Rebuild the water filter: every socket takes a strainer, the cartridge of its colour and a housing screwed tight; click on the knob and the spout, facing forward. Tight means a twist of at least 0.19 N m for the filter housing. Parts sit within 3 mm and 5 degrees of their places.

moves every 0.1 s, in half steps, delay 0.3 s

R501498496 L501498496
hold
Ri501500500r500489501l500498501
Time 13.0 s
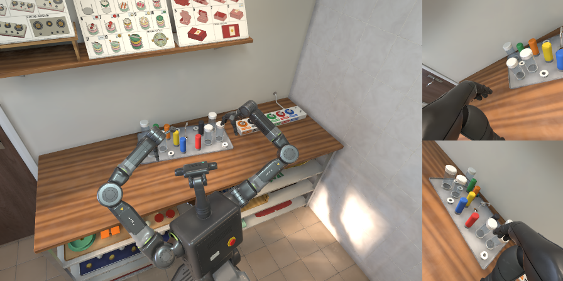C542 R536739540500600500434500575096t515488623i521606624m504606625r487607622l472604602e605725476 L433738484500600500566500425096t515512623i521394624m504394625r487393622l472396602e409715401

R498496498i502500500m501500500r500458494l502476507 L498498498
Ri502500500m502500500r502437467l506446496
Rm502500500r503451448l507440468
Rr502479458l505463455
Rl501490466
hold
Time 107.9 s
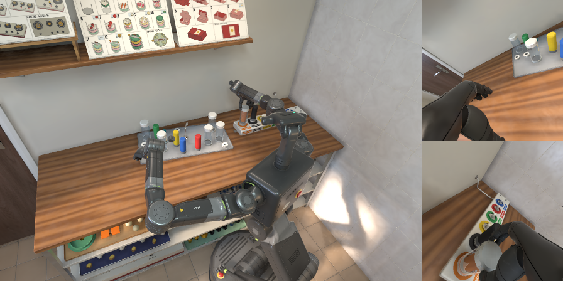C542 R571761626500600500589500545056t514510625i524581626m506581626r490543556l478542551e601712555 L433738465500600500570500429096t515512623i521394624m504394625r487393622l472396602e464703371

R502498498500392502500m501500500r500499506l501499505
R502498498500382502500t500501500m500499500r500500504l500500504
R502500498500380500500r500500502l500500503
R500498498500384500500r500500502l500500502
R498498500500386502500
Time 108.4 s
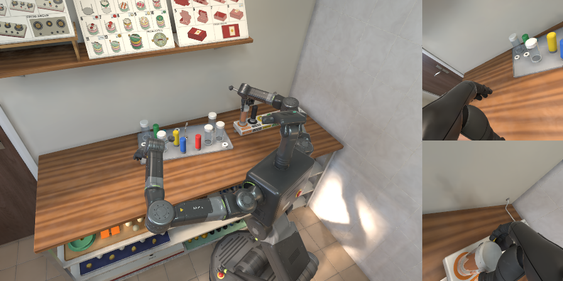C542 R571761626500600500543500590063t515508625i524585626m507586626r490540562l479540556e622710557 L433737465500600500570500428096t515512623i521394624m504394625r487393622l472396602e464702370

R500496500500396502500r500500502e543510491
R502496500500404502500r500500502l501500501
R500496500502410502500
R500496500502410502500l500499501
R500498500500410502500
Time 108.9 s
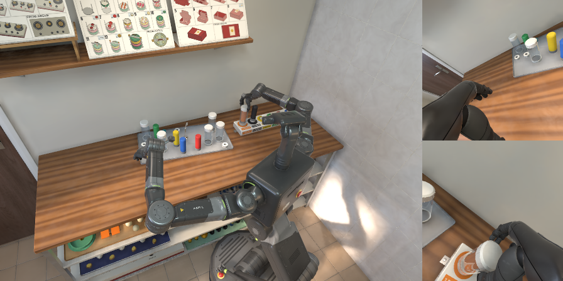C542 R570761626501600500451501587062t515508625i524585626m506586625r490541565l478540558e642714554 L433738465500600500570500429096t515512623i521394624m504394625r487393622l472396602e464703371

R500498498500412502500
R500498498500416500500
R500498498502434500500
R499496496500462500500
hold
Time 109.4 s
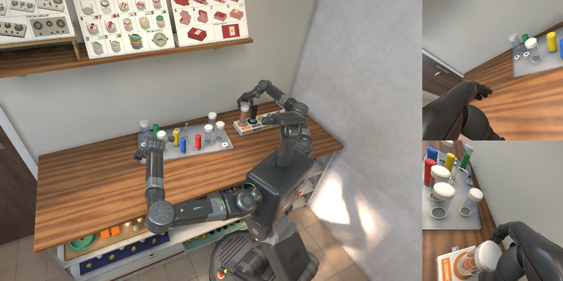C542 R570761626500600500405500530062t515508625i524585626m506586625r490541566l478539560e636718556 L433737465500600500570500429096t515512623i521394624m504394625r487393622l472396602e464703371

hold
R502498498
hold
Rt500501500i500498500m500498500
Rt500504500i500495500m500495500
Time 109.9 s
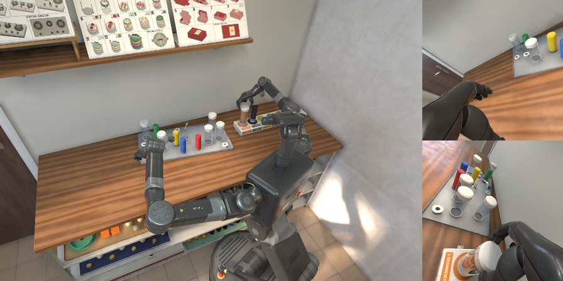C542 R570761626500600499400500507062t515508625i524585626m506586625r490541566l478539560e625718558 L433738465500600500570500429096t515512623i521394624m504394625r487393622l472396602e464703371

Rm500495500
Rt500504500i500495500m500495500
Rt500498500i500495500m500495500
Rt500498500i500495500m500495500
Rt500503500i500499500m500499500
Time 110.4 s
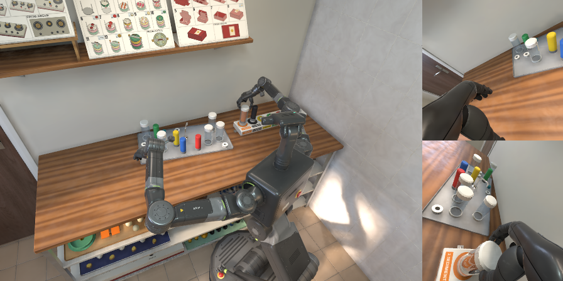C542 R570761626500600500400500507056t515510625i524581626m506581625r490541566l478539560e624718558 L433738465500600500570500429096t515512623i521394624m504394625r487393622l472396602e464703371

Rt501510499i500497499m500497499r500500498l501500498
Rt501516498i499494499m500495498r500500497
Rt501516498i499492499m500493498l501501497
R500496498502504500500t501516498i499490499m500490498r500500497
R500496498500526500500r500500497l501500497e542494495
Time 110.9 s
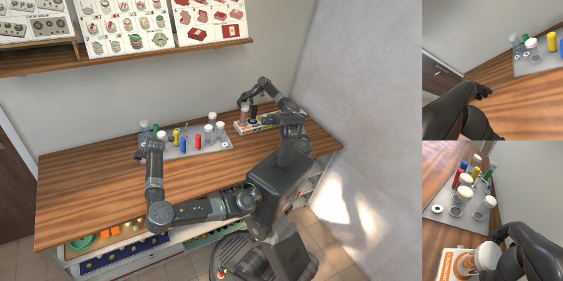C542 R570761626500600500400500507052t515511624i524578625m506578625r490541565l479539559e624718558 L433738465500600500570500429096t515512623i521394624m504394625r487393622l472396602e464703371

R502496498500552500500t501517498r500500497l500500498
R502496498500574500500m500492498r500500497l500500498
R503496497502584500500r500500497l500500498
R503496497502588500500
R502498498500588500500r499501498l500501498
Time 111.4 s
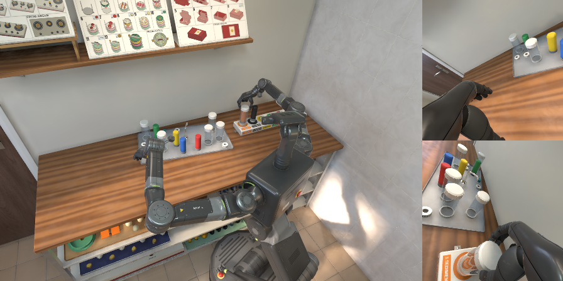C542 R570761626501600500404501529051t515511624i524577625m506577625r491540561l479540555e632717557 L433737465500600500570500429096t515512623i521394624m504394625r487393622l472396602e464703371

R500498498500588500500e507480497
R501498496500594500500
R501498496500604500500t503516499m499491498r500501499l500501499e467494509 Le500500498
R503498497500614500500
R501498496500620498500
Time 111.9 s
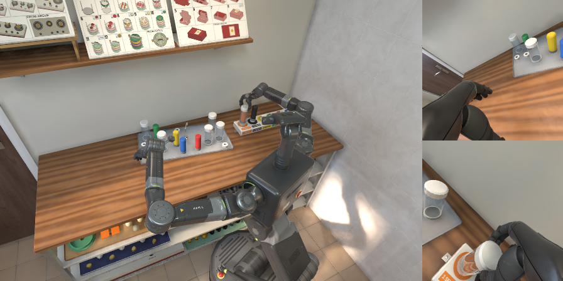C542 R570761626500600499443501582051t514512624i524578625m507578625r490541557l479540552e643714554 L433738465500600500570500429096t515512623i521394624m504394625r487393622l472396602e464703371

R501498496500624498500t503516498r500501499
R501498496498626498500e373492510
R501498496498622498500e356490502
R499496496498606498500
R499498496500584498500
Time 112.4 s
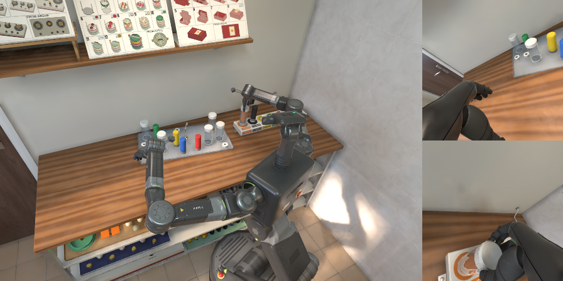C542 R571761626499600500543500590051t515512625i524578625m506577625r490542556l478541551e628713557 L433737465500600500570500429096t515512623i521394624m504394625r487393622l472396602e464703371

R499498496500550498500
hold
hold
hold
R500496498500498500500t502512499i499493499m500494499
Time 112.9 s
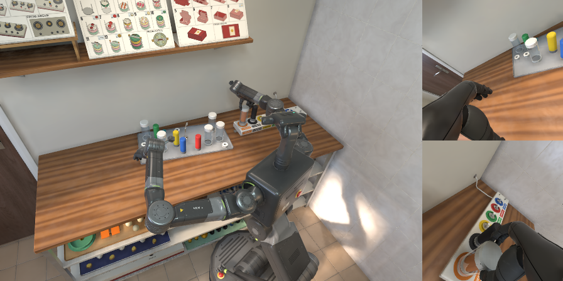C542 R571761626500600501591500541051t514512624i524578625m506577625r490542556l478541551e600713555 L433738465500600500570500428096t515512623i521394624m504394625r487393622l472396602e464703371

R498496498500494500500t500503500i500498500m500498500
R498496498500492502500t500499500i500501500m500501500
R500498498500492502500t500499500i500501500m500501500
R500498498500492500500t500498500i500501500m500501500
R500498498500488500500t500497500i500502500m500502500
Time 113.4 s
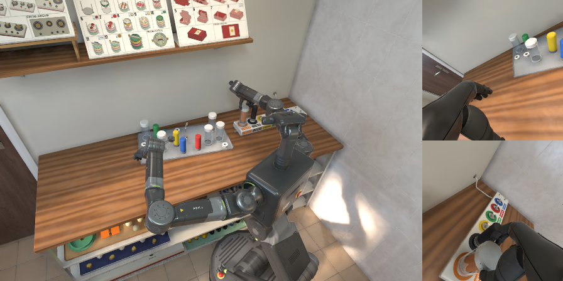C542 R571761626500600500590499543052t515511625i524579626m506578626r490542556l478541551e600713555 L433737465500600500570500429096t515512623i521394624m504394625r487393622l472396602e464703371

R500498498500468500500t500496500i500506500m500506500r500499502l500499501
R500498498500442500500t500498500m501506500r500499504l500499503e580488510
R504498499500414500500i500503500m501505499
R504498499498394500500t500501500m501501500r500499506l501499505
R504496499498382500500i500499500m500499500
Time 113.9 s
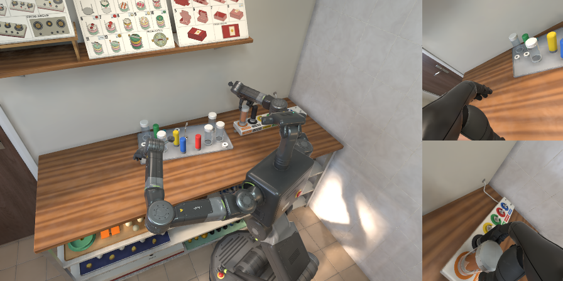C542 R570761626500600500585500553060t515508625i524583626m505583626r490542556l478541551e606713556 L433738465500600500570500429096t515512623i521394624m504394625r487393622l472396602e464703371

R500496498500380502500r500499505l500500503e607504487
R500498498500384502500r500500502l500500502
R500498500502388502500r500500502
R502498500502396502500
R502496500502406502500l500500501
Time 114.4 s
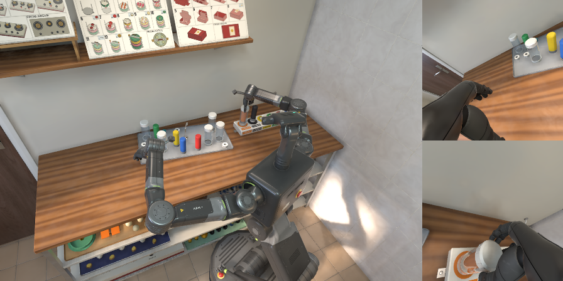C542 R571761626501600499503501600063t515508625i524585626m506586626r490540565l478540558e633712556 L433737465500600500570500429096t515512623i521394624m504394625r487393622l472396602e464703371

R500496500500410502500
R500498500500412502500
R500498500500412502500
R500498500502416500500
R500498498502420500500
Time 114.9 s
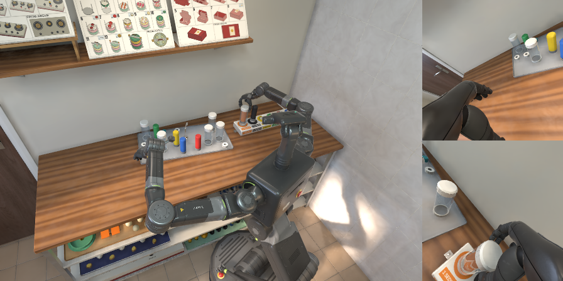C542 R570761626501600499427501569062t515508625i524585626m506585626r490540566l478540559e643715554 L433737465500600500570500429096t515512623i521394624m504394625r487393622l472396602e464702371

R500498498500436500500
R501498496500464500500
hold
R503496497
hold
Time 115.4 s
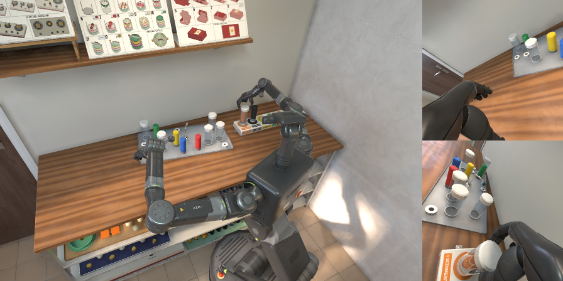C542 R570761626500600499401500512062t515508625i524585626m506585626r490540566l478540559e628718557 L433738465500600500570500429096t515512623i521394624m504394625r487393622l472396602e464702371

R500498498500500500500
hold
Rt500505500i500496500m500495500
R500496498
Rt500499500i500496500m500495500
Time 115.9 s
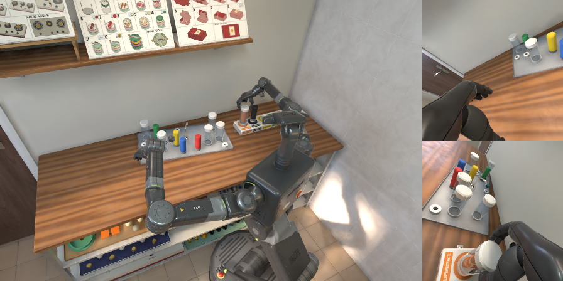C542 R570761626500600500400500510062t515508625i524585626m506585626r490540566l478540559e626718557 L433737465500600500570500429096t515512623i521394624m504394625r487393622l472396602e464702371

Ri500495500m500495500
Ri500495500m500495500
Ri500495500m500498500
Rt501502500i500499500
Rt501509500i500497500m500496499r500500498l501500499
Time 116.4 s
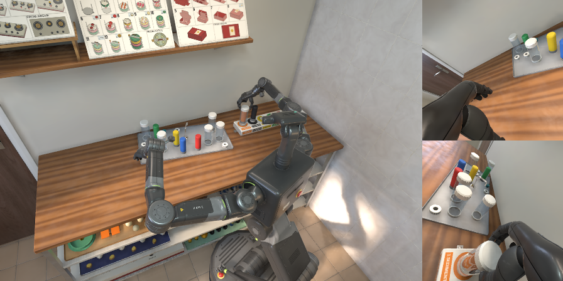C542 R570761626500600500400500510056t515509625i524580626m506579626r490540566l478540559e626718557 L433737465500600500570500429096t515512623i521394624m504394625r487393622l472396602e464702371

Rt501515499i499494499m500493498r500500497l501500497
Rt501516499i499492499m500492498
R502498498500514500500t501516498i499490498m500490497r500500497l500500498
R502498498500542500500t501516498i499490498r500500497l500500498e561494491
R502498498500566500500m500490498r500500497l500500498
R505498497500582500500t501517498m500491498r500500497l501501498
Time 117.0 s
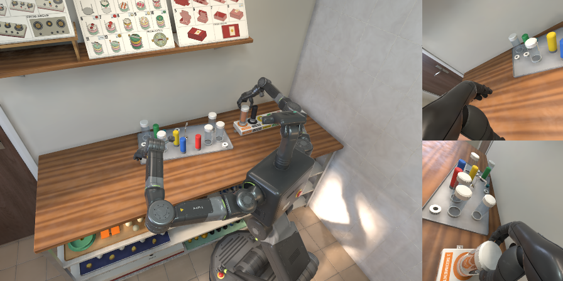C542 R570761626500600500400500510052t515511625i524577626m506577625r490540564l479540557e626718557 L433737465500600500570500429096t515512623i521394624m504394625r487393622l472396602e464702371

R502498498500588500500
R502498498502588500500r500501497l500501498
R503498497502588500500
R503498497500590500500
R503498497500600500500r499501499l500501498
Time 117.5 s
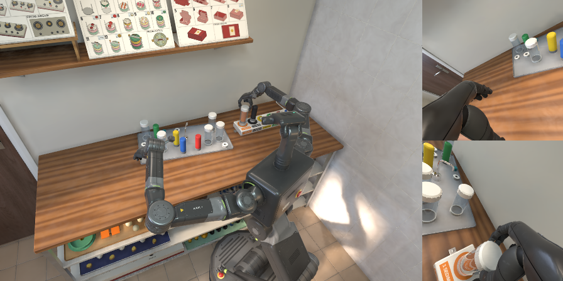C542 R570761626501600499419501559051t514511624i524577625m506577625r490540559l479541554e641716555 L433737465500600500570500429096t515512623i521394624m504394625r487393622l472396602e464703371

R501498496500610500500
R501498496500620498500
R501498496500624498500t502516499r500501499
R501498496500626498500e378490511
R501498496500626498500
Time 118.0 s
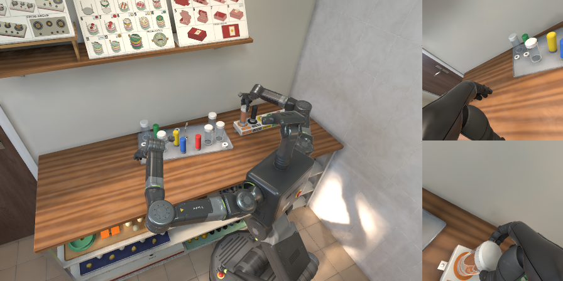C542 R571762626499600500487500599051t514511624i524577625m507577625r490542557l478542551e639713555 L433737465500600500570500429096t515512623i521394624m504394625r487393622l472396602e464703371

R501498496498612498500
R499498496498594498500
R499498494500562500500t504517498r500501500
R499498494500530500500
hold
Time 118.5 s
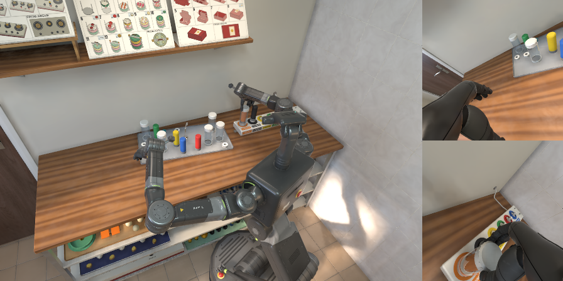C542 R571762626500600500578500562051t513511624i524576625m506577625r490542556l478542551e610713557 L433738465500600500570500428096t515512623i521394624m504394625r487393622l472396602e464702371

hold
hold
R498498498500498500500t501511499i499493499m500493499
R498498498500494500500t500503500i500498500m500498500
R498498498500492500500t500499500i500501500m500501500
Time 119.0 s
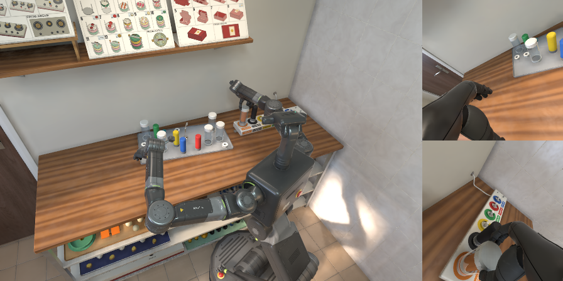C542 R571762626500600500592500538051t515511624i524577625m506577625r490543556l478542551e598714555 L433737465500600500570500429096t515512623i521394624m504394625r487393622l472396602e464702371

R498498498500492500500t500499500i500501500m500501500
R498498498500492500500t500498500i500501500m500501500
R500498498500488500500t500497500i500501500m500502500
R500498498500466500500t500496500i500506500m500507500r500499502l500499501e551486510
R502498500500440500500t500499500i500506500m500507499r500498503l500498504
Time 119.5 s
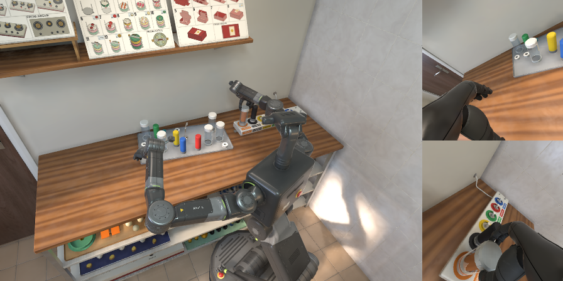C542 R571762626500600500590500543055t515510624i524580625m506579626r490543556l478542551e600714555 L433737465500600500570500429096t515512623i521394624m504394625r487393622l472396602e464702371

R504498499500410502500r500497504l501497504
R504496499500390502500t500501500i500501500m500501500r500499506l501499505
R502496498500380502500m500499500
R500496498500380500500i500499500r500500504l500500503e607506487
R500498500500384502500t500501500m500499500
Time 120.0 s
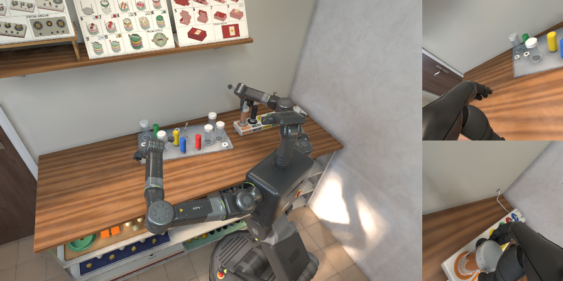C542 R570762626500600500560500580065t515507624i524586625m506587625r490540560l479539555e615712557 L433738465500600500570500429096t515512623i521394624m504394625r487393622l472396602e464703371

R500498500500390502500r500500502l500500502
R500496500502398502500
R502496500502406502500r500500501
R502496500502412502500e506508499
R502496500500414502500
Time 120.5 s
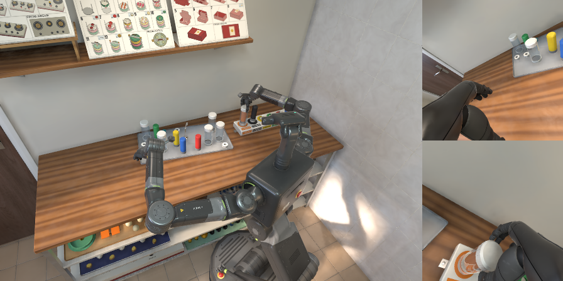C542 R570762626501600499467501594063t515508624i524585625m506586625r490540565l479539559e640714555 L433737465500600500570500428096t515512623i521394624m504394625r487393622l472396602e464703371

R500496500500414502500
R500498500500414502500
R500498500502416500500
R498498498502428500500
R499498496500456500500
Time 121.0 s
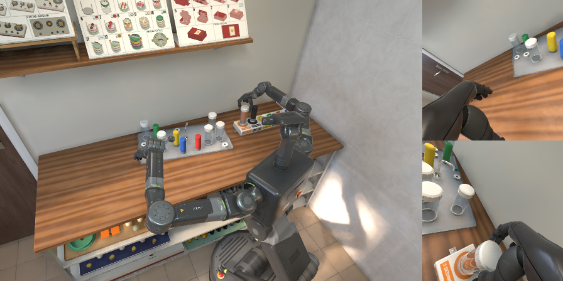C542 R570762626501600499415501553062t515508624i524585625m506585625r490540566l479539559e640717555 L433737465500600500570500428096t515512623i521394624m504394625r487393622l472396602e464703371

R501498496500482500500
hold
hold
hold
R500498498
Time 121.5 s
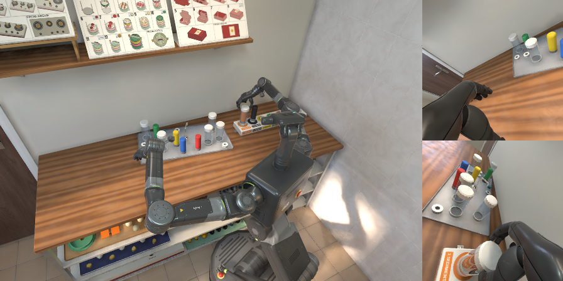C542 R570762626500600500400500506062t515508624i524585625m506585625r490540566l479539559e624718558 L433738465500600500570500429096t515512623i521394624m504394625r487393622l472396602e464703371

Rt500503500i500497500m500497500
Rt500505500i500495500m500495500
Ri500495500m500495500
Rt500499500i500495500m500495500
Ri500495500m500495500
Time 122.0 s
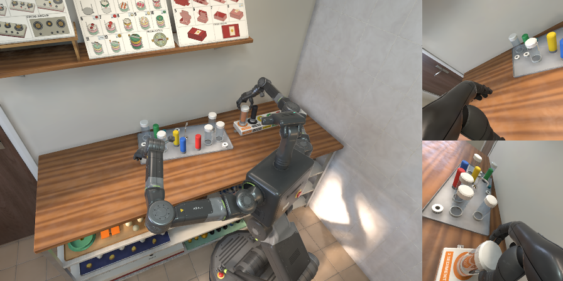C542 R570762626500600500400500506061t515509624i524585625m506585625r490540566l479539559e625718558 L433737465500600500570500429096t515512623i521394624m504394625r487393622l472396602e464703371

Ri500499500m500495500
Rt500506500i500499500m500499500
Rt500513499i499496499m500497499r500500497l500500498
Rt501519498i499493499m500494498l501500497
Rt501516498r500500497
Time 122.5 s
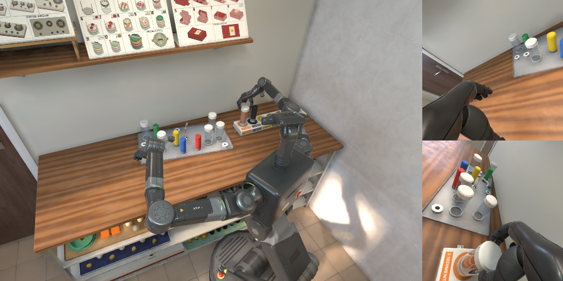C542 R570762626500600500400500506055t515508624i524578626m506578625r490540566l479539559e625718558 L433738465500600500570500429096t515512623i521394624m504394625r487393622l472396602e464703371

R500496498500504500500t501517498i499490499m500491498r500500497l501501498
R500496498500528500500r500500497l500500498
R500496498500554500500r500500497l500500498e576494489
R502496498500574500500
R502498498500584500500i499491499r500501497l500501498
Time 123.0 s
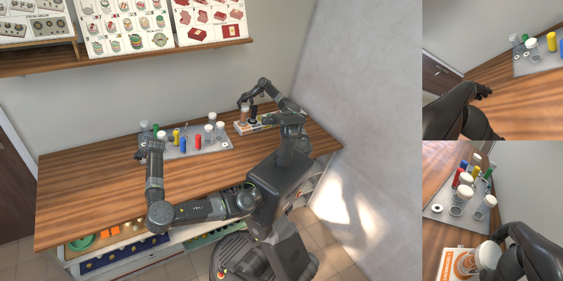C542 R570762626500600500400500507051t515512624i524578625m506578625r490540562l479540556e625718558 L433737465500600500570500429096t515512623i521394624m504394625r487393622l472396602e464703371

R500498498502588500500
R500498498502588500500
R500498498500588500500r499501498l500501498
R500498498500594500500
R500498498500598500500
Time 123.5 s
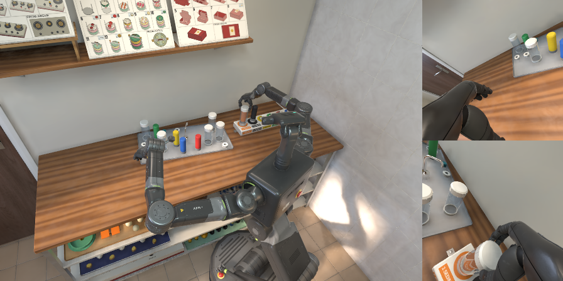C542 R570762626501600500422501562051t515512624i524578625m506578625r490541558l479541553e641716555 L433737465500600500570500429096t515512623i521394624m504394625r487393622l472396602e464703371

R500498498500604500500t502517498r500502499
R500498498500610500500
R501498496500612500500
R501498496498614498500
R503498497498602498500t505517498e390490506
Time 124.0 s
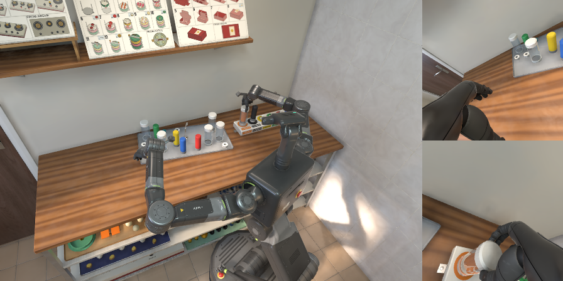C542 R571762626499600500499500600051t514512624i524578625m506578625r490543556l478542551e638714555 L433738465500600500570500429096t515512623i521394624m504394625r487393622l472396602e464703371

R503498495498586498500
R506496493498558500500
R506498493498528500500t508516499i498493499m498489498
hold
Rt510516499
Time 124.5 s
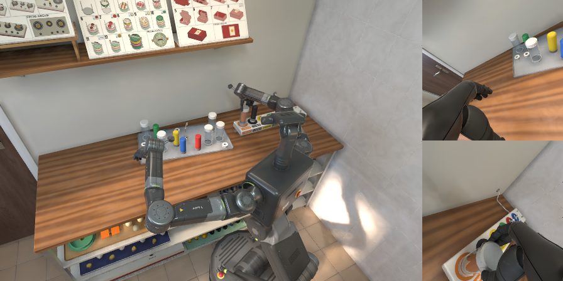C542 R570762627500600501572500569051t512513624i525577625m507579625r490543556l478542551e615712557 L433738465500600500570500429096t515512623i521394624m504394625r487393622l472396602e464703371

hold
R501498496498506500500
R498498498500516500500
R498498498500526500500t507517498i498491499m500492498
R500498498500532500500
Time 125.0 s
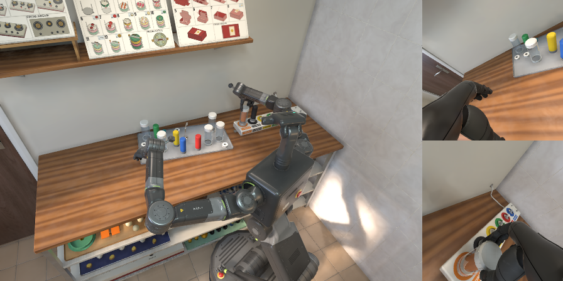C542 R571762626500600500577500564051t514512624i524578625m505577625r490543556l478542551e612712557 L433737465500600500570500429096t515512623i521394624m504394625r487393622l472396602e464703371

R501498496500530500500t510517498
hold
Rt513517498
R500498498500504502500
hold
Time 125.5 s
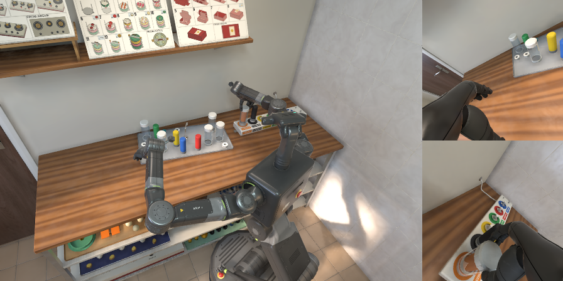C542 R571762626500600501588499548051t511512624i524578626m506578625r490543556l478542551e604713556 L433738465500600500570500428096t515512623i521394624m504394625r487393622l472396602e464703371

Rt512516499
R498498498498502500500t505507500i499496499m500496499
R498498498498498500500t500499500i500501500m500501500
R498498498500496500500
R500498498500494502500t500498500i500501500m500501500
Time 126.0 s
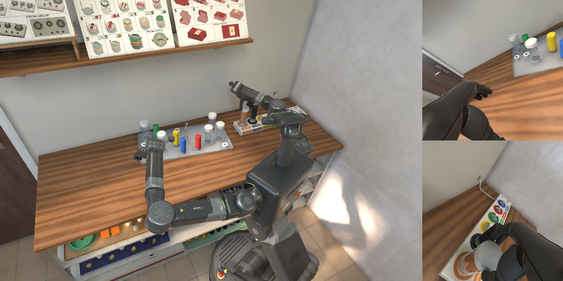C542 R571762626500600500588500547051t511512624i524578626m506578625r490543556l478542551e603713556 L433737465500600500570500428096t515512623i521394624m504394625r487393622l472396602e464703371

R500498498500494502500t501498500i500502500m500502500
R500498498500492500500t500496500i500503500m500503500
R502494498500476500500t502497500i500506500m500506500r500498504l500500503
R502488498500452500500t503499500i499504500m500504500r500499503l500499503e564484506
R506472499500456500500t503500500r500498506l501498506
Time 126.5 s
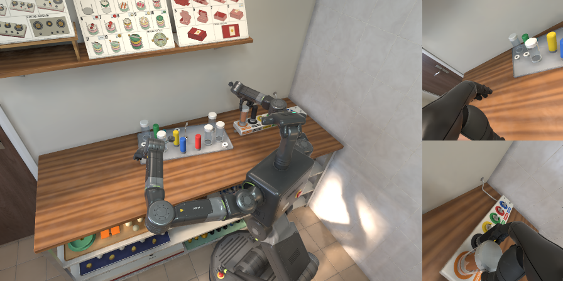C542 R571762626500600500586500552057t511510624i524581626m506581626r490543556l478542551e605713556 L433738465500600500570500429096t515512623i521394624m504394625r487393622l472396602e464703371

R510458500r500499504l500499503
R529448507503502503500t501500500r500500504l500500503
R558446517507514506500t501500500r500500502l500500502
R590462527508524508500r500500502
R613484534512532511500r500500502
